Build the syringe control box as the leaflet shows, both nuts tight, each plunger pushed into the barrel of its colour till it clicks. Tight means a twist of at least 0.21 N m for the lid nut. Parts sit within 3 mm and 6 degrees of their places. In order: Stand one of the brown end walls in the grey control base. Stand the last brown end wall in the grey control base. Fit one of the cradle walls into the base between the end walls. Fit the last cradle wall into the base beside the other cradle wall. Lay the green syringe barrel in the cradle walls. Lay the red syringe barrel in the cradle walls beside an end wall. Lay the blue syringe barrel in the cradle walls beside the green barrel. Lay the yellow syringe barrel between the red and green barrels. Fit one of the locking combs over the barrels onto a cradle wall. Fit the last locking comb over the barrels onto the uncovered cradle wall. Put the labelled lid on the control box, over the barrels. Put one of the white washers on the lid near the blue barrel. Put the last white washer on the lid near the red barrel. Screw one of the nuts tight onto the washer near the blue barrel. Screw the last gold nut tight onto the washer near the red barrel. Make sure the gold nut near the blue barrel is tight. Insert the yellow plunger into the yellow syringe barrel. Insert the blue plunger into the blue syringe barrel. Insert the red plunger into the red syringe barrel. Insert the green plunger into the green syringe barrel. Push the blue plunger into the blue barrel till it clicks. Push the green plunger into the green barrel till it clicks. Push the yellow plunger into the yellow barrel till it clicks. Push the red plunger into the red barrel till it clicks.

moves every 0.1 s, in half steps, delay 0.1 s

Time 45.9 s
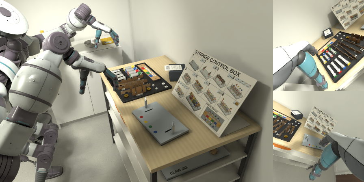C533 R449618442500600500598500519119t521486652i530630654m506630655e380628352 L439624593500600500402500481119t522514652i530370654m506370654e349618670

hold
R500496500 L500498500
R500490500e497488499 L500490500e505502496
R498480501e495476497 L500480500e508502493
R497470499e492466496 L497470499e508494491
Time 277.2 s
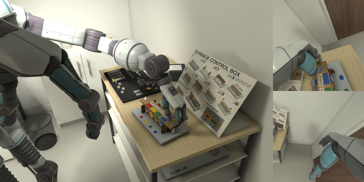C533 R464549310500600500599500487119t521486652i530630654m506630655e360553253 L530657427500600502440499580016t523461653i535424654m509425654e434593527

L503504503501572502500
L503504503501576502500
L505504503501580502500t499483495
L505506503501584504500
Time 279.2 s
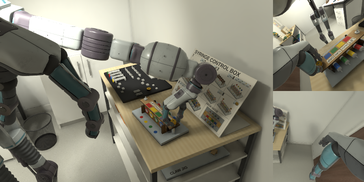C533 R463548310500600500599500487119t521486652i530630654m506630655e359553253 L531656427500600501595499530016t521460653i534422655m509424654e455571450

L501506502500496500500t500498499i499502499m500501499e506514542
L496506501498494501500t500501500i500499500m500499500e507522580
L495506504498490501500
L497504503500480500500i500499500m500499500
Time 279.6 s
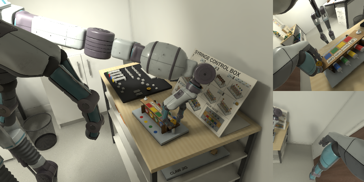C533 R464548310500600501599500487119t521486652i530630654m506630655e360553253 L530657427500600501595499532020t521462653i534421655m509423654e456573458

L497502503500452500500t501500500i500499500m500499500
L496500501498424501500t500502500i500497500m500497500
L496500506498406501500t500504500i500496500m500496500
L496498506496398501500m500497500e457550664
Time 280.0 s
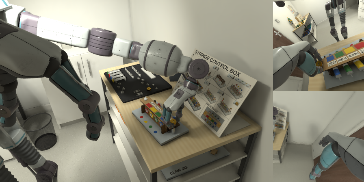C533 R464549310500600501599500487119t521486652i530630654m506630655e360553253 L530657427500600502575498566024t521464653i534419655m509420654e455579478

L494498506496396501500
L495498504496396499500t501500500
L494500500494404500500i500501500e443526622
L494498500494414500500t500499500
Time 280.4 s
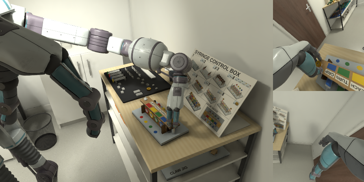C533 R464548310500600501599500487119t521486652i530630654m506630655e360553253 L530657428499600503510497599029t521466653i534416655m509418654e446588508

L496498499496420499500
L495504497497422499500e459518562
L495502497497424497500m500501500e454546540
L495500497497424497500e448574515
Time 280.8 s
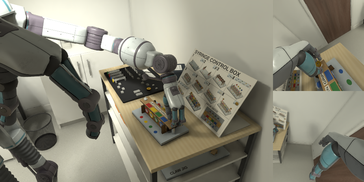C533 R464548310500600501599500487119t521486652i530630654m506630655e359553253 L529657427498600501454498589028t521465653i534417655m509418655e438589524

L497498499497420499500e448584494
L497500499499418498500
L498502501501416497500m500502499
L499502498501412497500
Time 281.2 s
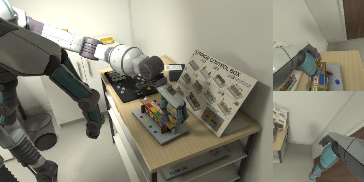C533 R464548310500600501599500487119t521486652i530630654m506630655e359553253 L529657427499600499414499551028t521465653i534417655m509416655e429604524

L499502498502406499500m500504499
L499500496502400499500
L501500496502394499500i499500499
L501500496504392499500
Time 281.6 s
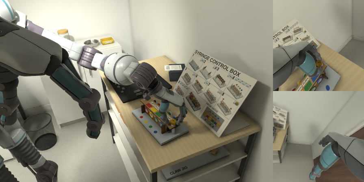C533 R464548310500600500599500487119t521486652i530630654m506630655e360553253 L529657427499600498401498485027t521465653i534417655m509418655e427613514

L501500496504392499500e525520378
L501500496504394501500
L501500497504406501500m500499500
L501498497504444501500
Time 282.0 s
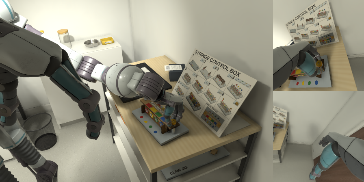C533 R464548310500600500599500487119t521486652i530630654m506630655e360554253 L529657426500600497439498421027t521465653i533417654m509420654e430619490

L499500498506478500500
L499500503
L498498501502500499500
hold
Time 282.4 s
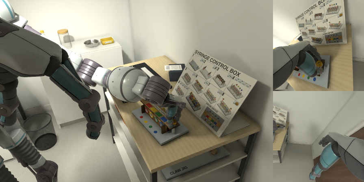C533 R464548310500600500599500487119t521486652i530630654m506630655e360554253 L529657426500600500453500412027t521465653i533417654m509419654e432618480

Li500501500
L500502500
hold
hold
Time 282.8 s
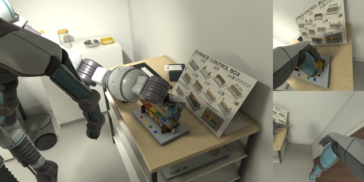C533 R464548310500600501599500487119t521486652i530630654m506630655e360554253 L529657426500600500452500412027t521465653i534417654m509419654e432618480

L500502500
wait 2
L500500500
Lm500501500
L503500501500502500500t500496500i500504500m500504500
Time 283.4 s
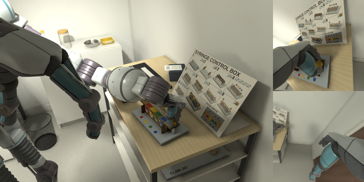C533 R464548310500600501599500487119t521486652i530630654m506630655e360554253 L529657426500600500452500412027t521465653i534418654m509419654e432618480

L504500501500504500500t500495500m500505500
L504500501500508500500i500505500m500505500
L502500499500514500500t500501500i500505500m499500500
L500500500500544500500t501493498i500503499m500503498e492498558
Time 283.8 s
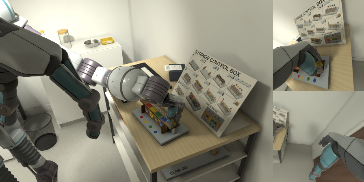C533 R464548310500600501599500487119t521486652i530630654m506630655e360554253 L530657426500600500449500414020t521463653i534422655m509423655e432618481

L498502501500580500500t502481494i499507497m500509496
L497502503499602498500t503473490i498511495m500514494e478490625
L497502503497608499500t503472490i498512496
L499500503496610501500t503472490m499514494
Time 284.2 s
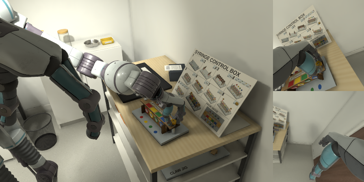C533 R464548310500600501599500487119t521486652i530630654m506630655e360553253 L529657427500600501410501456016t522460652i534423654m509423654e430617498

L498500501496610501500i498513496e486462606
L498500501496602501500t502474490
L498500501496594499500t502475491i498512496
L500500500496588499500t502477492m499513495e512450549
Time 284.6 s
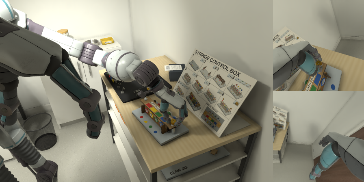C533 R464548310500600501599500487119t521486652i530630654m506630655e360553253 L529657427499600502405499530015t522459652i534423654m509423654e428610519

L500500500496582501500t502478492i497510497
L499500498497578503500t502479493m500512495e532436519
L499500498497574503500e543424509
L500500500498572501500t503480493e544432494
